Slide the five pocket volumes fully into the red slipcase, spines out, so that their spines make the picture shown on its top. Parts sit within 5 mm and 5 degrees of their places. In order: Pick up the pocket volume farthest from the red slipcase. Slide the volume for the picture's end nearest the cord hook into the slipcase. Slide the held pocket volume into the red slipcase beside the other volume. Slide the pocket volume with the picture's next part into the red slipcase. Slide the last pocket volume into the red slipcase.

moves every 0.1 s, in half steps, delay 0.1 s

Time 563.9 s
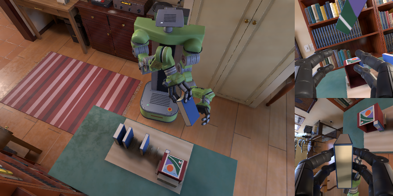C557 R545691369541563434432569523027t518479646i518522646m482522646r482479646e505713456 L575730365452474416415536538045t518531646i518469647m482469647r482531646e589800470

L496416587465504471500
L474418586464504467500
L456428563469504472500
L446440524477504480500
L455460500485502489500
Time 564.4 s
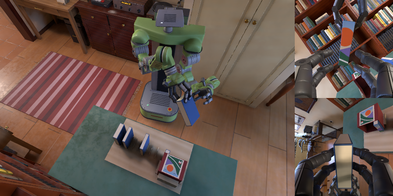C557 R545691369541563434432569523027t518479646i518522646m482522646r482479646e505713456 L570711384442466426428565526045t518531646i518469647m482469647r482531646e591797466

L477480497
L492494502
hold
L499498504
hold
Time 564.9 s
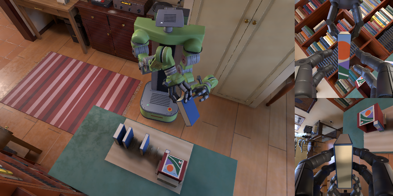C557 R546691369541563434432569523027t518479646i518522646m482522646r482479646e505713456 L566707383440465428431568524045t518531646i518469647m482469647r482531646e591796464

L498498500
L488492492
L478486482
L473482477
L473480477
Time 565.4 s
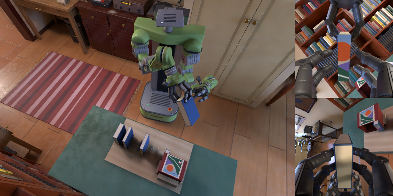C557 R545691369541563434432569523027t518479646i518522646m482522646r482479646e505713456 L563706380440465428431568524045t518531646i518469647m482469647r482531646e590794461

L473480477
L473482481
L483488489
hold
L498498502
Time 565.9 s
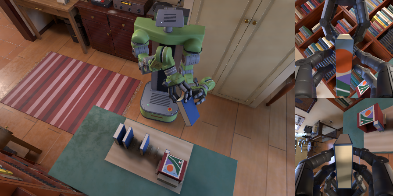C557 R545691369541563434432569523027t518479646i518522646m482522646r482479646e505713456 L558702374440465428431568524045t518531646i518469647m482469647r482531646e588791457

hold
Lt500498500i500503500m500503500r500498500
Lt500495500i500505500m500505500r500495500
Li500505500
Lt500496500i500505500m500505500r500495500
Lt500496500i500505500m500505500r500496500
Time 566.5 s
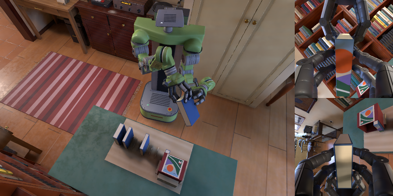C557 R545691369541563434432569523027t518479646i518522646m482522646r482479646e505713456 L558702374440465428431568524035t518526646i518474647m482474646r482526646e588791457

Lt500496500i500505500m500505500r500496500
Lt500496500i500505500m500505500r500495500
Lt500495499i500508498m500508498r500492498
Lt500484494i500524490m500524490r500476491
Lt500474488i500537480m500537481r500463481
Lt500472486i500540477m500539478r500460478
Li500539479m500539479r500461479
Ri500461479r500539478 Lt500473487
Lr500462480
hold
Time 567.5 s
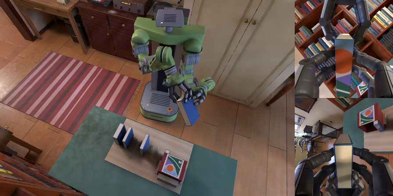C557 R546691369541563434432569523027t518479646i518522646m482522646r482479646e505713456 L558702374440465428431568524027t518522646i518478646m482479646r482522646e588791457

hold
R497498503500500500500t500515495i500478492m500478492r500522492
Rt500501500i500499500m500499500r500501500
Rt500499500i500501500m500501500r500499500
Rt500499500i500501500m500501500r500499500
Rt500498500i500501500m500501500r500499500
R499498504t500498500i500501500m500501500r500498500
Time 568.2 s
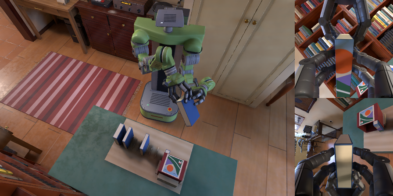C557 R545691369541563434432569523033t518476647i518525647m482525647r482476647e505713456 L558702374440465428431568524027t518522646i518478646m482479646r482522646e588791457

Rt500491500i500508500m500508500r500491500
Rt500487500i500514500m500514500r500486500
Rt500487500i500514500m500514500r500486500
Ri500509500m500509500
hold
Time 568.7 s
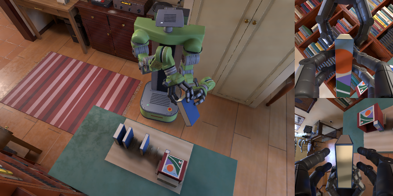C557 R545691369541563434432569523062t518461647i518539647m482539647r482461647e505713456 L558702374440465428431568524027t518522646i518478646m482479646r482522646e588791457

hold
L505506493
L515524474
L520544459503500503500
L515560456512500508500
L499576459528500514500
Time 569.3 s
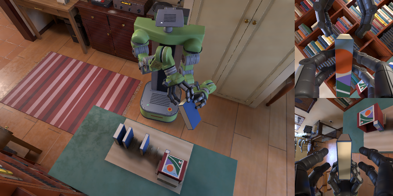C557 R545691369541563434432569523064t518460647i518540647m482540647r482460647e505713456 L561709368441466427430566526027t518522646i518478646m482479646r482522646e589794458

L482594465544496523500
L471608469553494529500
L468614474556490533500
L468616476554488531500
L469616478552486532500
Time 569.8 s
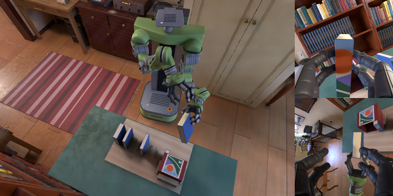C557 R545691369541563434432569523064t518460647i518540647m482540647r482460647e505713456 L557737358451487414416532543027t518522646i518478646m482479646r482522646e582798469

L471612480545486529500
L473604479536486523500e486516519
L475586477524488515500
L479566470
L484540475
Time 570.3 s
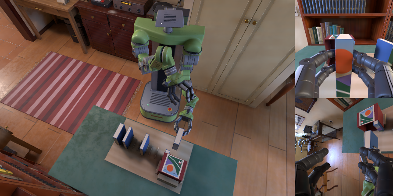C557 R545691369541563434432569523064t518460647i518540647m482540647r482460647e505713456 L550765351461508408408500539027t518522646i518478646m482479646r482522646e579801473

L491516488
L498498498498500500500
L501494504
hold
hold
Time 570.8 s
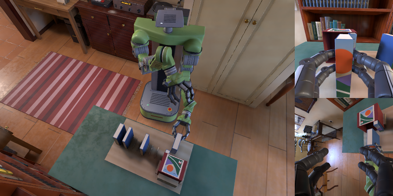C557 R545691369541563434432569523064t518460647i518540647m482540647r482460647e505713456 L549769348462508408408500538027t518522646i518478646m482479646r482522646e579802473

hold
R500498502 L498494502
R500498502
hold
hold
L492498492
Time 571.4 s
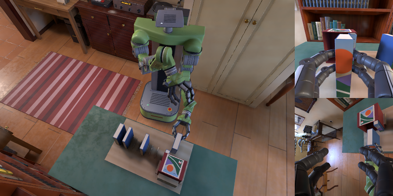C557 R546691369541563434432569523064t518460647i518540647m482540647r482460647e505712456 L549768348462508408408500538027t518522646i518478646m482479646r482522646e579802473

L486502481
L484504473
L486502472
L486496474
L487494478
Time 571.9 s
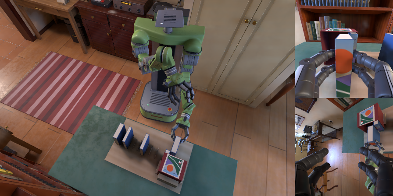C557 R546691369541563434432569523064t518460647i518540647m482540647r482460647e505712456 L546770342462508408408500539027t518522646i518478646m482479646r482522646e577800467

L488494480
L488494480
L488496480496498501500
L487500478492498502500
L482506473491500504500
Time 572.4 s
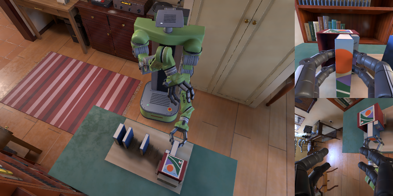C557 R546691369541563434432569523064t518460647i518540647m482540647r482460647e505712456 L543769335462507408407500538027t518522646i518478646m482479646r482522646e576799462

L479506470489500505500
L477506460491500504500
L476502454
L475498450496502501500
L478498454496502501500
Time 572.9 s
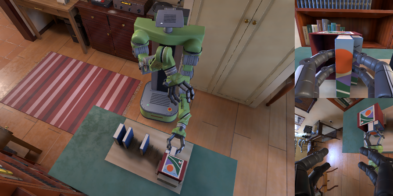C557 R546691369541563434432569523064t518460647i518540647m482540647r482460647e505712456 L538771324462500408408500538027t518522646i518478646m482478646r482522645e573797453

L485498470
hold
hold
hold
Lt500479491i500531486m500530486r500470487
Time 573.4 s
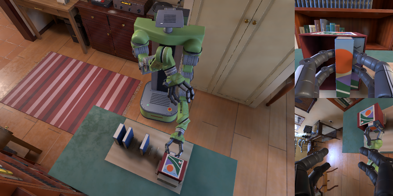C557 R546691369541563434432569523064t518460647i518540647m482540647r482460647e505712456 L536771319461499408408500539028t518522646i518478646m482478646r482522646e572796449

Lt500493498i500511497m500511497r500489497
Lt500501500i500499500m500500501r500500501
Lt500501500m500499500r500501500
Lt500501500i500499500m500499500r500501500
Lt500502499i500499499m500499499r500502499
Lt500502500
Li500499500m500499500
L502500508r500501500
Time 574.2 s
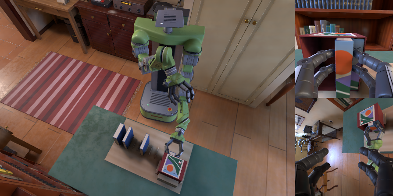C557 R546691369541563434432569523064t518460647i518540647m482540647r482460647e505712456 L535771319461498408408500539035t518526646i518475646m482475646r482525645e572796449

L514500538t500499500
L528500572502500500500t500499500i500499500m500499500
L530498590t500501500r500501501
L521496589502500500500i500499500m500498500r500502501
L501498580i500499500
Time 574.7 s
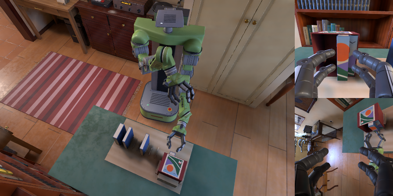C557 R546691369541563434432569523064t518460647i518540647m482540647r482460647e505712456 L541771335461500408408500539036t518526646i518473646m482474646r482527646e576801463

L474500571
L444500561t500501500
L417500553500500500500
L404500547
L400500546
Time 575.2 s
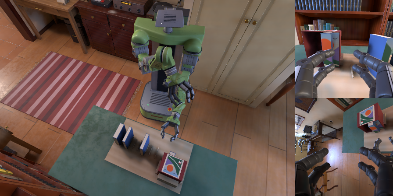C557 R546691369541563434432569523064t518460647i518540647m482540647r482460647e505712456 L526772350462500408408500538038t518527646i518473646m482473646r482527646e573803475

L398500547
L397498545
L397500545
L399500544
L399500544
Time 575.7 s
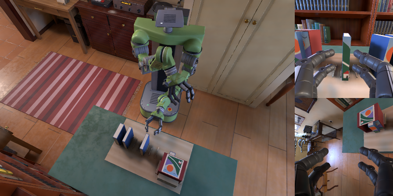C557 R546691369541563434432569523064t518460647i518540647m482540647r482460647e505712456 L500772361462500408408500538038t518527646i518473646m482472646r482527646e566803475

R498498502 L399500544
L398500547
L405500543
L440500527
L478500511
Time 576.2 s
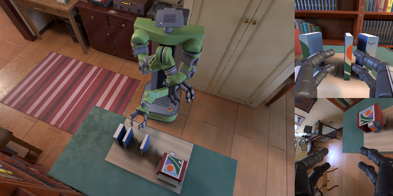C557 R545691369541563434432569523064t518460647i518540647m482540647r482460647e505712456 L476772371462500408408500538038t518527646i518473646m482472646r482527646e555802474

hold
hold
hold
hold
L500500502
hold
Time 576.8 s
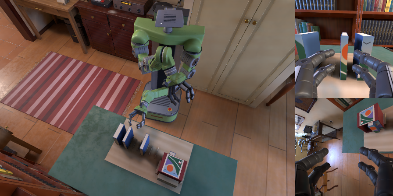C557 R545691369541563434432569523064t518460647i518540647m482540647r482460647e505712456 L476772371461500408408500539038t518527646i518473646m482472646r482527646e555802474

L502500500
hold
L500500502
L498500498t500499500i500502500m500502500r500498500
L490498482t500496500i500504500m500505500r500495500
L481496461i500504500
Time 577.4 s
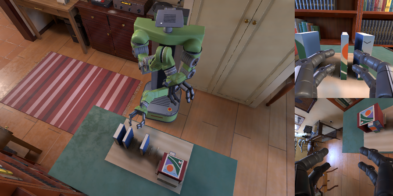C557 R545691369541563434432569523064t518460647i518540647m482540647r482460647e505712456 L476773370461500408408500539037t518527646i518474646m482473646r482526646e554802473

L477498450t500496500i500504500m500504500
L477498452t500499500i500504499m500504499r500496499
L485498470t500492498i500513496m500513496r500487496
L496498491t500499500i500502500m500502500r500498500
L500498502t500494499i500508498m500508498r500492498
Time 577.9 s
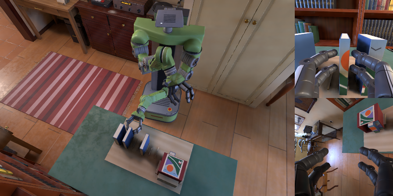C557 R545691369541563434432569523064t518460647i518540647m482540647r482460647e505712456 L471772359462500408408500538020t518519645i518483644m482483645r482517645e549799466

Lt500503502i500494503m500494503r500506502
Lt500501502i500499502m500499502r500504502
Lt500498499i500503499m500503499r500496499
Lt500484494i500522491m500522491r500477491
Lt500474488i500535481m500535481r500463481
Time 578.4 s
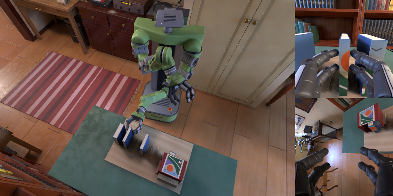C557 R545691369541563434432569523064t518460647i518540647m482540647r482460647e505712456 L471772360461500408408500539018t518518646i518484646m482484646r482518646e549799466

Lt500498500i500505499m500505499r500495499
Lt500488495i500519492m500520492r500480492
Lt500478489i500533482m500533482r500467482
Lt500474486i500536478m500537477r500463477
Lm500536478
hold
L501496504r500464478
L505490513
